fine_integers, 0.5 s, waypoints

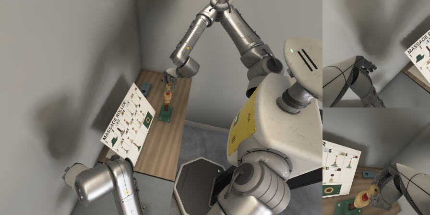R 512 -222 298, 2 0 -100, 87 -49 2, 27, tips 14 25 134, 26 69 136, 6 69 135, -11 47 60. L 582 398 340, 0 0 -100, -100 0 0, 104, tips 9 10 133, 25 -112 135, 7 -113 135, -11 -113 131. Base. Camera 302 432 982, 21 -56 -80, -91 -40 4
51183,-22223,29788,27024,15812,297,2734,1446,2548,13393,2650,6902,13557,642,6903,13512,-1077,4708,6030,58221,39840,33984,22196,-22194,-5,10370,877,993,13309,2490,-11245,13485,651,-11258,13531,-1134,-11322,13130,0,0,0

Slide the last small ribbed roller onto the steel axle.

51252,-22202,27394,27022,15804,284,1266,1540,3721,13211,2492,6035,13293,715,6689,13492,-1076,4716,6032,58240,39843,33976,22206,-22203,-25,10370,877,992,13309,2491,-11245,13485,653,-11258,13531,-1134,-11322,13130,-3,7,2
